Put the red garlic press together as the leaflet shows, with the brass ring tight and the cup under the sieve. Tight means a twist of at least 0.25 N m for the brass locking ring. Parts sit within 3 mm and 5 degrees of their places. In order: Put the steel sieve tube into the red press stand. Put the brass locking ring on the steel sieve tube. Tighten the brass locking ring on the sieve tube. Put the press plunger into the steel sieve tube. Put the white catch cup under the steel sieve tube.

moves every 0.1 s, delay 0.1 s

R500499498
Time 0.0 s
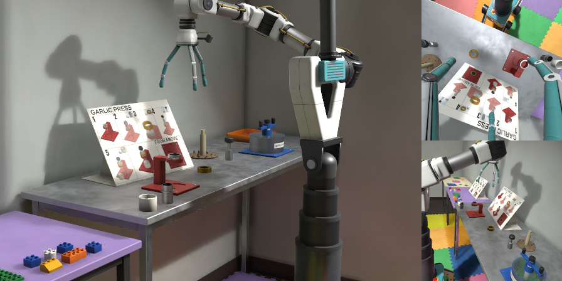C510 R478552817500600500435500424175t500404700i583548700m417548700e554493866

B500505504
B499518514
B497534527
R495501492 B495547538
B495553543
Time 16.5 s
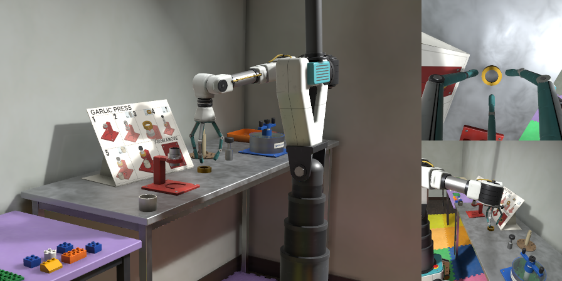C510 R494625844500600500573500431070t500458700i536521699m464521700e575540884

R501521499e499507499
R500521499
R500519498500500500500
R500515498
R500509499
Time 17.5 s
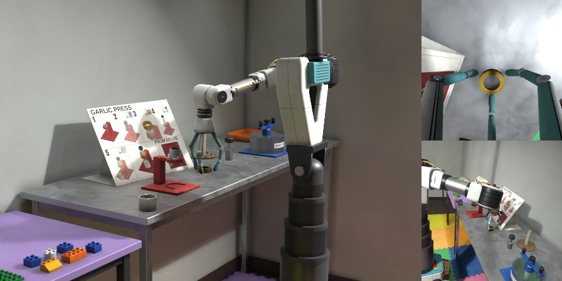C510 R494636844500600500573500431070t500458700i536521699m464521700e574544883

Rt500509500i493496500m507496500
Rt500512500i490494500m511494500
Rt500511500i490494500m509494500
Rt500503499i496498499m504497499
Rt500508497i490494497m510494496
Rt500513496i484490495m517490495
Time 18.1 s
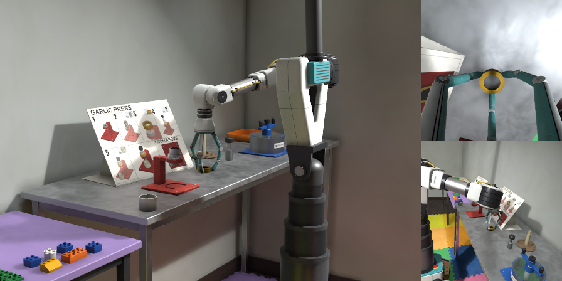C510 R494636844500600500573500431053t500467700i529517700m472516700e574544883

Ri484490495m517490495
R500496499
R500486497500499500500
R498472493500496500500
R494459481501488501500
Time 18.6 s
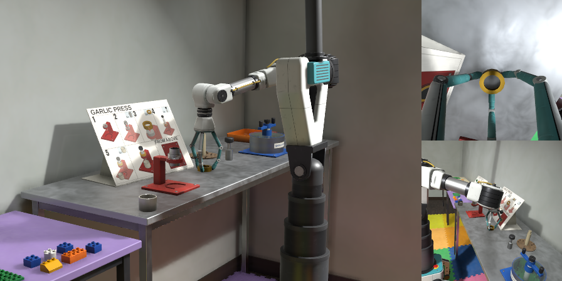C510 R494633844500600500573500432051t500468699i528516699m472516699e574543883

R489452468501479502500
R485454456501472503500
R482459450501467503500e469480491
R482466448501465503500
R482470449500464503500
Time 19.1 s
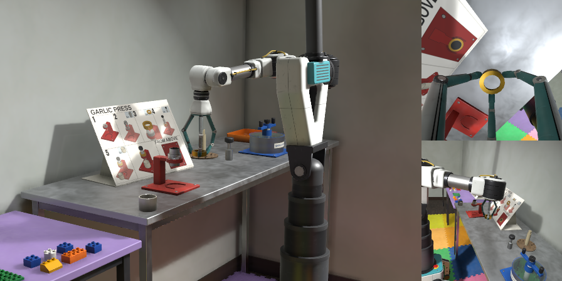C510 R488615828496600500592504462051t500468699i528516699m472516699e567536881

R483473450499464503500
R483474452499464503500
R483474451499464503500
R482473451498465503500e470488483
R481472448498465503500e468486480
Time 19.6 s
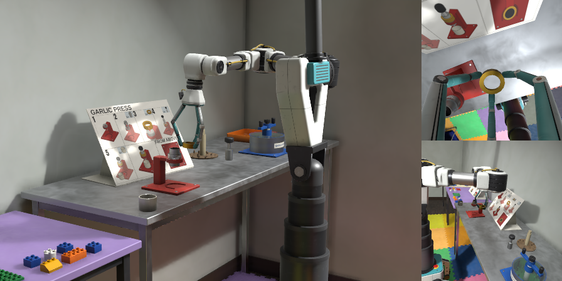C510 R480604807492600497598508516051t500468699i528516699m472516699e552530875

R480472446498465503500
R479475443498467502500
R479480443498471502500
R483494453498480502500
R489508467498488501500
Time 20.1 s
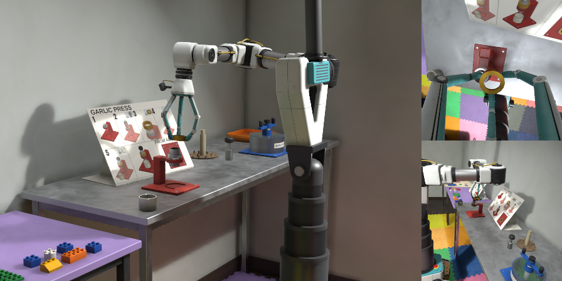C510 R471594782493599490578512561051t500468699i528516699m472516699e535525863

R495512484
R499507494
hold
R501499499500500501500
hold
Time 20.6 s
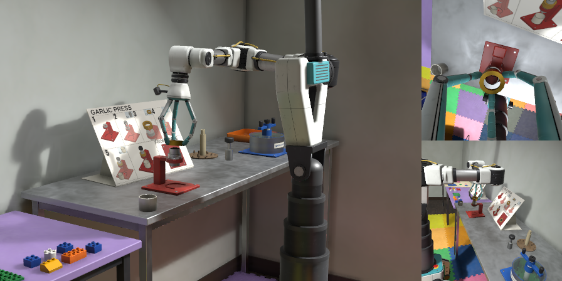C510 R470597776493599488574513566051t500468699i528516699m472516699e530528858

hold
hold
Rm517492495
R500500498
R500502498
R501504498
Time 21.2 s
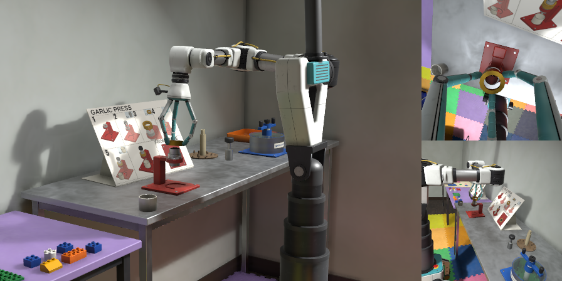C510 R469597776492599488574514566051t500469699i529516699m473517699e530528858

R501506499i483490495m515490496e501501501
R501506499
R500506499
R500506498
R500506498
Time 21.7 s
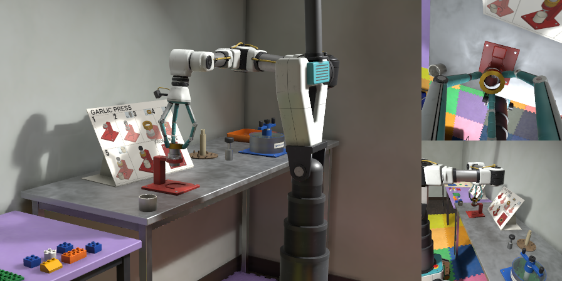C510 R469600776492599488574514566051t500468699i529516699m473516699e530528858

R500506498
R500504498
R500503498
R499501497501500499500
R499501496502500499500
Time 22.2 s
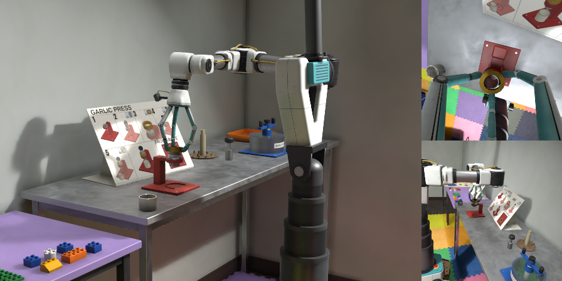C510 R469603776492599488574514566051t500468699i529516699m473516699e529530858

R499501496503500498500
R500501496504500498500
R500502497505500497500
R499502498506500497500
R499503498506500496500
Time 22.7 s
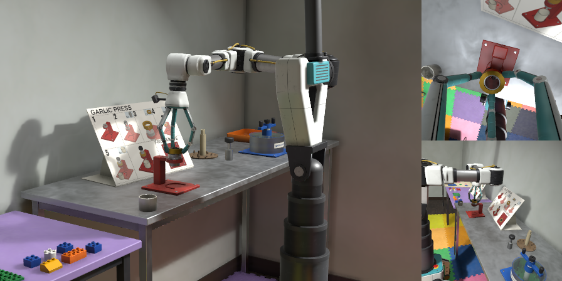C510 R469604776496600493574508567051t500468699i529516699m473516699e526529855

R499502498506500496500
R500503498
R501503498503500499500i483491496
R501503499
R500503499
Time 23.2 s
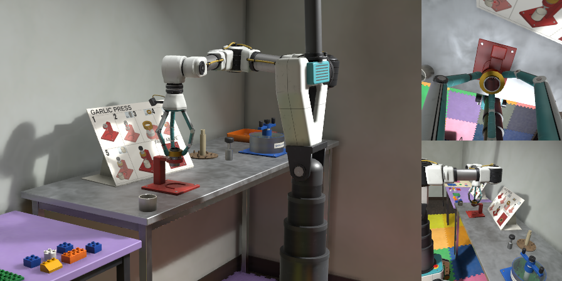C510 R469606776500600500574500567051t500468699i528517699m472516699e523528850

hold
R500502499
R500499499
hold
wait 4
R500500499500522500500m517491496
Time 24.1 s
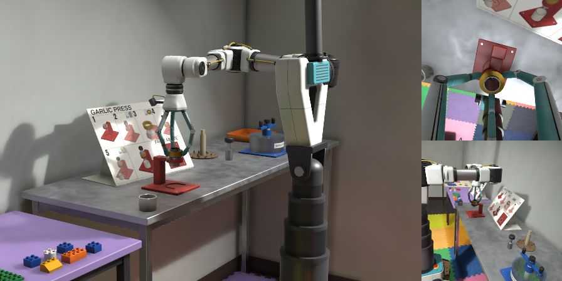C510 R469606776500600500574500567051t500469699i528517699m472516699e522528850

R500500499500544500500
R500500499500560500500e501497501
R500500500500564500500
R500500500500564500500
R500500500500565500500e502497502
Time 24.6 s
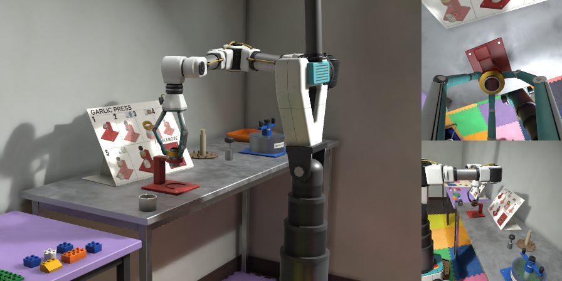C510 R469606776500600500600500503051t500469699i528516699m472516699e522527850

R501500499500565500500
R501500499500565500500
R501500499500565500500e501495500
R501500499500564500500
R501499499500564500500
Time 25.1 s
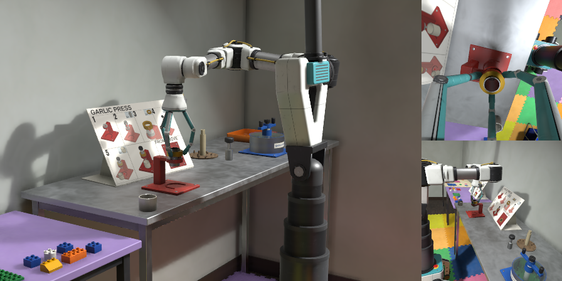C510 R469606776500600500558500418051t500469699i528517699m472516699e523526850

R501500499500565500500e500495499
R501500499500565500500
R501499498500565500500
R501499498500565500500e500496499
R501500498500565500500
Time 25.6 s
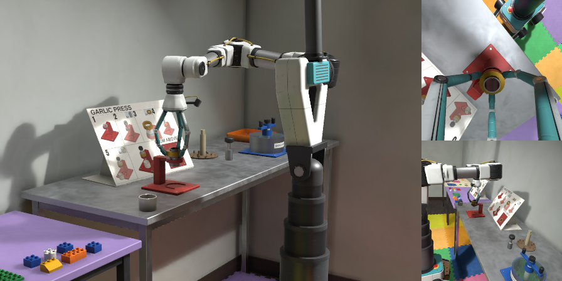C510 R469606776500600500464500407051t500469699i528517699m472516699e523523850

R501500498500564500500e500492498
R501500498500564500500
R501499498500564500500
R501499498500565500500
R500499498500565500500e500493498
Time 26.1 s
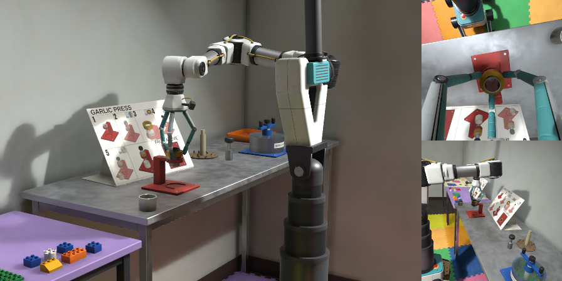C510 R469606776500600500403500477051t500469699i528517699m472516699e523520849

R500500498500565500500
R500499498500565500500
R500499498500565500500e501492499
R500499498500565500500
R500499498500565500500
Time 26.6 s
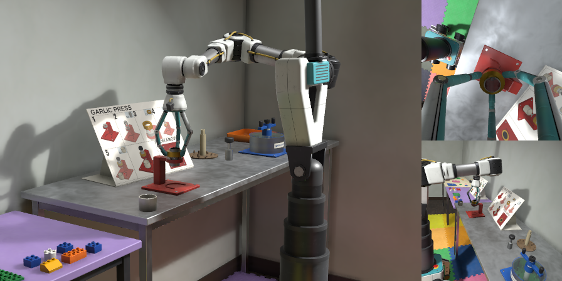C510 R469606776500600500428500569051t500469699i528517699m472516699e523517848

R500500498500564500500e501492498
R500500499500561500500t500511498i483490495
R500499499500543500500
hold
hold
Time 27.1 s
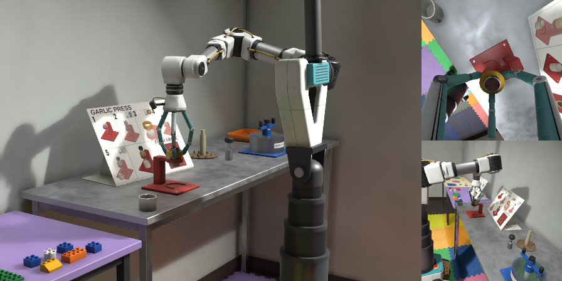C510 R469606776500600500503500600051t500468699i528516699m473516699e523513847

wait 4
R500500499
hold
hold
Rt500506499i491495498m508495498
Rt500501500i500500501m500500501
R500500499500497500500t500499500i501501500m499501500
R500500499500492500500t500499500i501501500m499501500
R500500499500473500500t500498500i502501500m499501500
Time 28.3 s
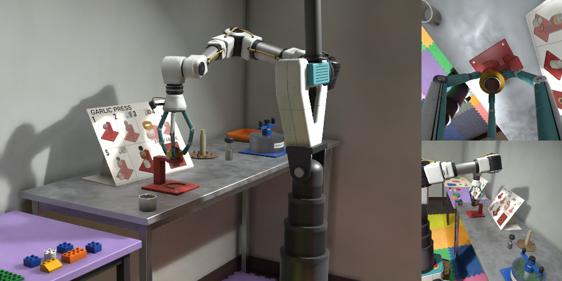C510 R469606776500600500505500600054t500467699i530517699m471517700e523513847

R500500499500454500500t500497500i502501500m498501500e500507503
R501500499500440500500t500495500i504502500m496503500
R501499499500435501500m496502500
R501500499500434500500e500509503
R500499499500434500500t500499500
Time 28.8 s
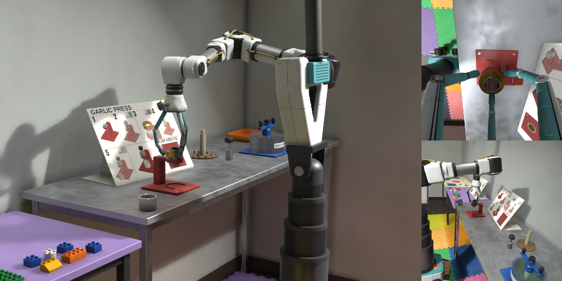C510 R469606776500600500443500582064t500462699i533519699m467520700e523516848

R500499499501434500500
R500499498500434500500
R501499498500434500500e500507502
R500499499500434500500
R500499499500433500500
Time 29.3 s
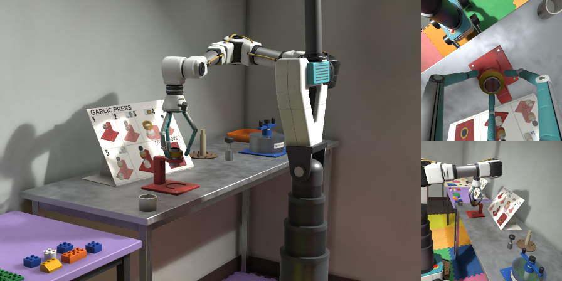C510 R469606776500600500400500496065t500461699i534519699m466520700e523520849

R501500498500433500500e501507503
R500500498500434500500
R500499498500434500500
R500499498500434500500
R500499499500434500500e500505501
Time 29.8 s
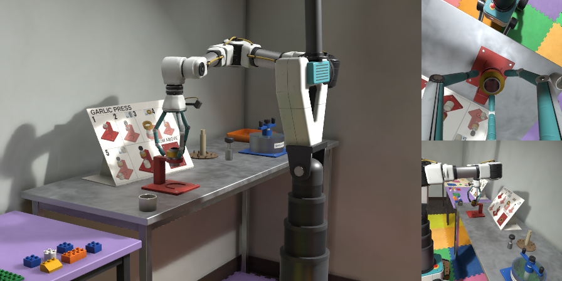C510 R469606776500600499451500413065t500461699i534519699m466520700e523523850

R501499499500434501500
R501499499500434501500
R501499498501433500500
R500499499501433500500e500504501
R500499498501434500500
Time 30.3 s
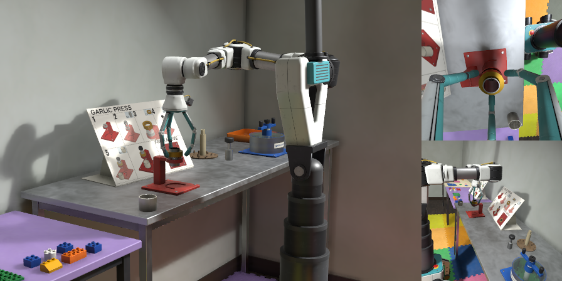C510 R469606776500600499547499412065t500461699i534519699m466520700e523526850

R500499499500434500500
R500499499500434500500e501505502
R500499499500434500500
R501500498500434500500
R501500498500434500500e501505502
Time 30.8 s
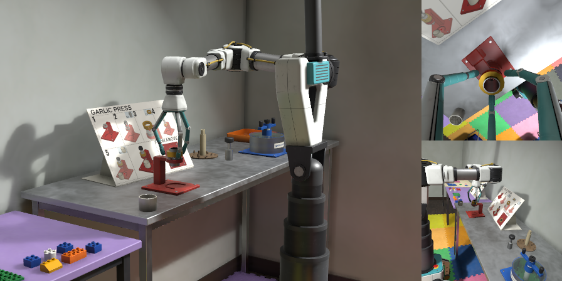C510 R469606776500600500600500493065t500461699i534519699m466520700e522527850

R501499499500434500500
R500498499500437500500
R500499498500456500500
R500500498500477500500
hold
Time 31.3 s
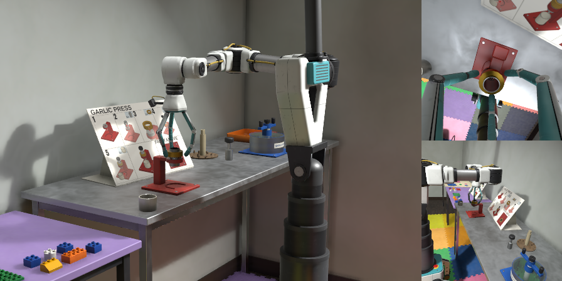C510 R469606776500600500565500576065t500461699i534519699m466520700e522529850

R501499499
hold
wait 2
Rt500505500i496498500m505497500
Rt500511500i491495500m510494500
Rt500511500i490494500m510494500
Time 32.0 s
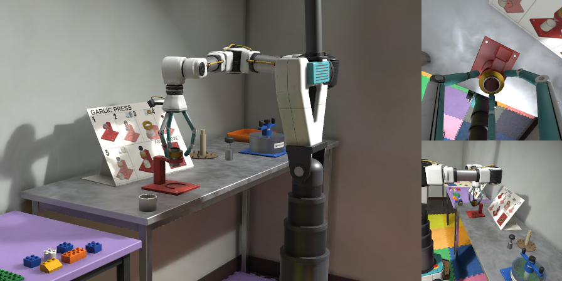C510 R469606776500600500560500580059t500464699i532518699m469518700e522530850

Rt500503499i495497499m505497498
Rt500509498i488493497m512493496
Rt500515496i481489494m520488494
R500499499500512500500t500516496i481489494m520489494e501497501
R500499499500534500500
R500499499500554500500
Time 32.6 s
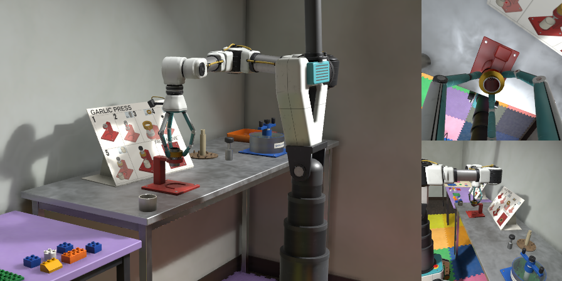C510 R469606776500600500566500575051t500468699i528516699m473516699e522529850

R500499499500564500500e500496499
R501499499500566500500m519488494
R501499499501567500500
R501499499501567500500e501496501
R501499499500567500500
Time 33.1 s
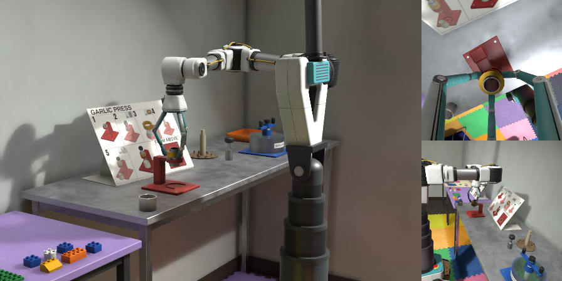C510 R469607776500600500599500490051t500468699i528516699m473515699e523528850

R501499499500567500500
R501499499500567500500e500495499
R500499498500567500500
R500499498500567500500
R501499498500567500500e500495499
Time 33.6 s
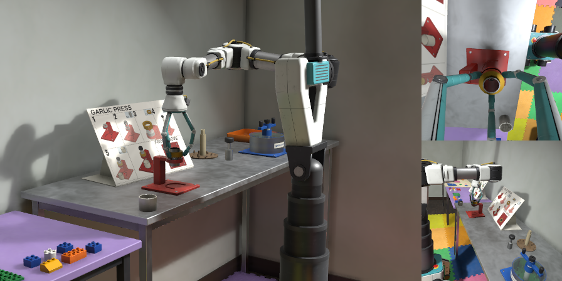C510 R469607776500600500543500410051t500468699i528516699m473515699e523525850

R501499499500567500500
R501499498500567500500
R501499498500567500500e501494500
R500499498500567500500
R500499498500567500500
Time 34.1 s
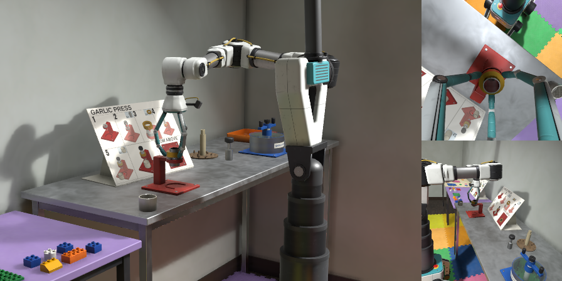C510 R469607776500600500446500416051t500468699i528516699m472516699e523523850

R500499498500567500500e501494500
R500499499500567500500
R500499498500567500500
R500498498500567500500e501492499
R500498498500567500500
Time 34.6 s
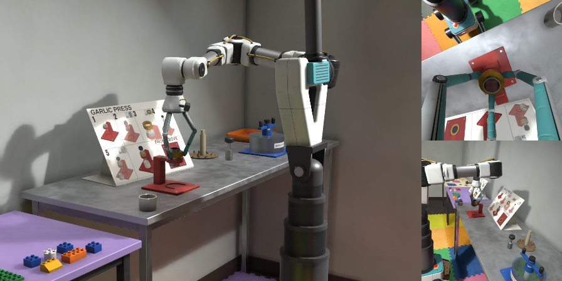C510 R469607776500600500400500502051t500468699i527516699m472515699e523520849

R500498499500567500500
R500499499500567500500e501493499
R500499499500567500500
R500498498500567500500
R500498498500567500500e501491498
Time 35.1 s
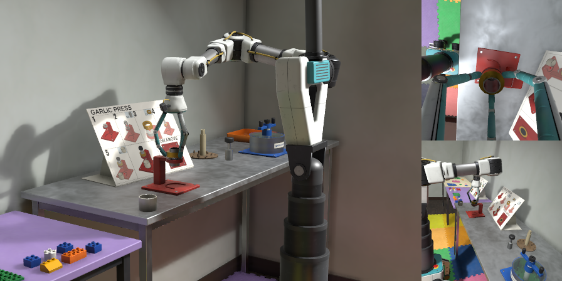C510 R469607776500600500449500586051t500468699i528516699m472516699e523517848

R500499499500555501500
R500499499500534501500
Ri482488494m520489494
R500498499
hold
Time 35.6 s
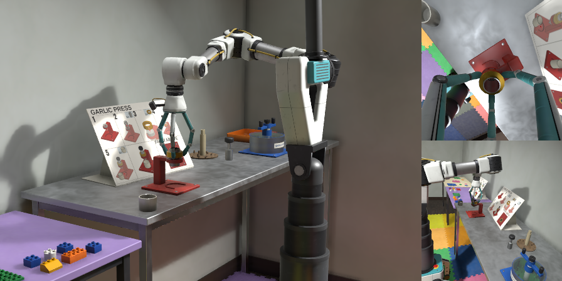C510 R469607776500600500506500600051t500468699i528516699m472516699e523514847

hold
Rt500507499i491494498m510494498
R500498499500499500500t500499500i499500500m500500501
R500498499500497500500i501500500m499500500
R500499498500491500500t500499500i501501500m499501500
R500499498501473500500t500499500i502501500m499501499
R501500498501454500500t500498500i502501500m499501500
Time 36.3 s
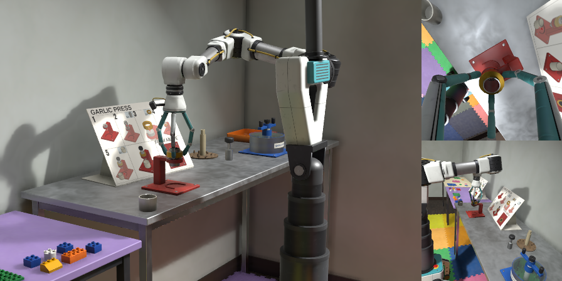C510 R469607776500600500500500600056t500466699i529517699m470517700e523514848

R501500499500440500500t500495500i504502500m496503500e500507502
R501500499500435500500i504502500
R500499499500434500500
R501499498500433500500
R501499498500433500500
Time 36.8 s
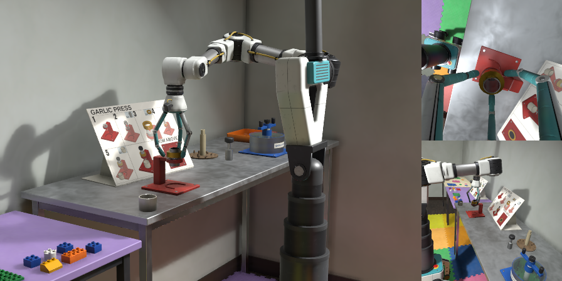C510 R469607776500600500421500561065t500461699i534519699m466520699e523517848

R501499499501433500500e499508501
R500499499501434500500
R500499498501434500500
R500499498500434500500e501507503
R500500499500434500500
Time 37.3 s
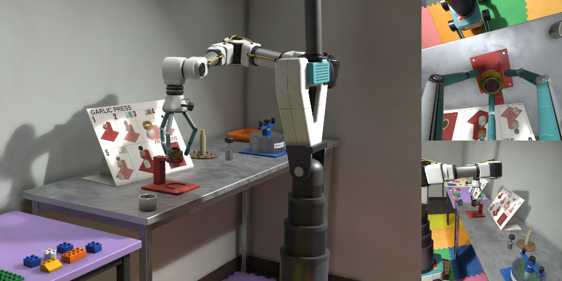C510 R469607776500600500406500466066t500461699i534520699m466520699e523521849

R500499499500433500500
R501500498501433500500e499506500
R500499498501433500500
R501499498501434500500
R501499499500434500500
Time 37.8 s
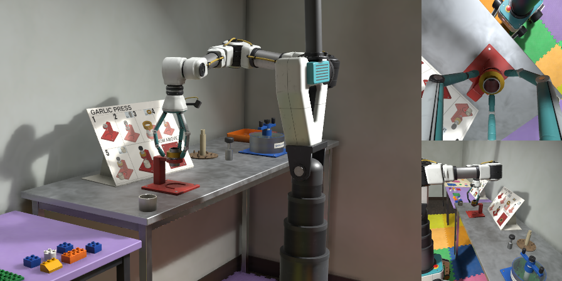C510 R469607776500600500480500402066t500461699i534520699m466520699e523524850

R500500499500434500500e500505501
R500499499500434500500
R500499498501434500500
R500499498501433500500
R500499499500433500500e501504502
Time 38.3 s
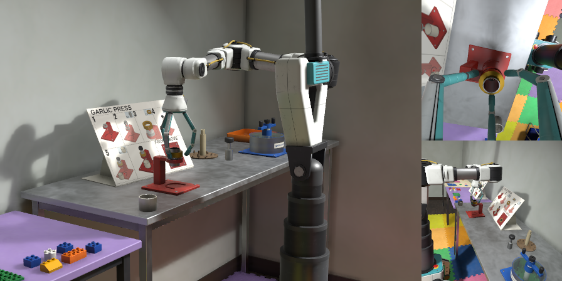C510 R469607776500600500572500430066t500461699i534520699m466520699e522526850

R500499499500433500500
R501499499500434500500
R501499498500434500500
R501499499500434500500e500503500
R500499499500434500500
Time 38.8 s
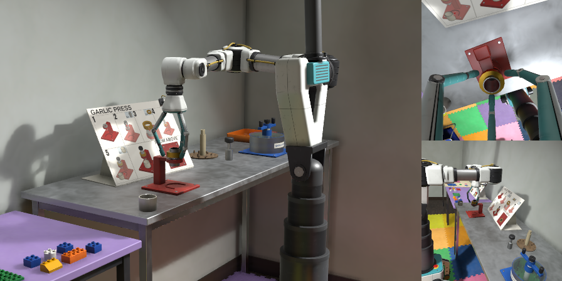C510 R469607776500600500597500524066t500461699i534520699m466520699e522528850

R500499499500437500500
R501500498500456500500
R500499498500477500500
hold
R500499499
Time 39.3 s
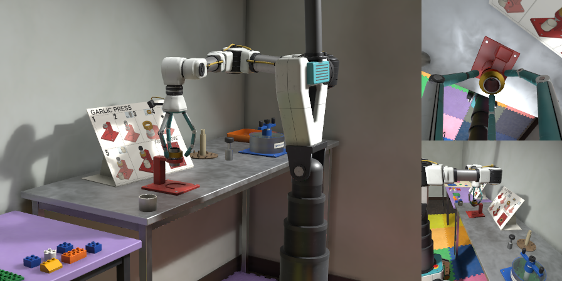C510 R469607776500600500559500581066t500461699i534520699m466520699e522530850

hold
Rt500502500i498499500m502498500
Rt500508500i493496500m507496500
Rt500511500i490494500m510494500
Rt500501500i498499500m503498499
Rt500505499i492495498m509495498
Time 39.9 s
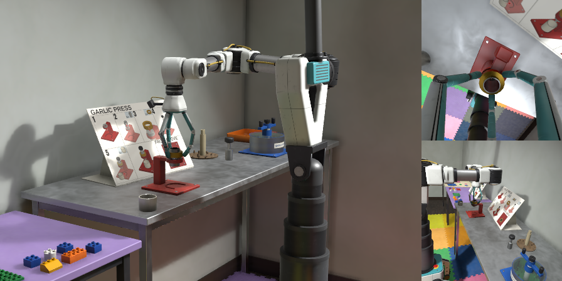C510 R469607776500600500559500581054t500467699i529516699m471517699e522530850

Rt500512497i484491495m517490495
R501499498500504500500t500516496i479488494m521488494
R501499498500523500500
R500499499500544500500e501496501
R500499499500560500500m518487495
R500499499501566500500
R501499499501567500500e501497501
